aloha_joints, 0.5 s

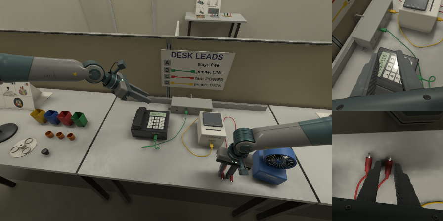R joints 83 44 -124 121 -111 60 -87, 424 -230 15, -9 2 -100, 19 98 0, 26. L joints 101 52 -117 108 -77 26 -16, 652 160 254, 33 -63 -71, -88 -47 0, 35. Torso joints 743. Base. Camera 133 9 720, 69 8 -72, 11 -99 0
[1.759, 0.915, -2.035, 1.891, -1.345, 0.462, -0.285, 0.27, 1.449, 0.767, -2.160, 2.106, -1.940, 1.049, -1.513, 0.20, 0.743, 0.000, 0.000, 0.000]

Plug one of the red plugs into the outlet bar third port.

[1.760, 0.915, -2.035, 1.891, -1.344, 0.462, -0.285, 0.27, 1.447, 0.767, -2.160, 2.105, -1.941, 1.048, -1.513, 0.00, 0.743, 0.000, 0.000, 0.000]
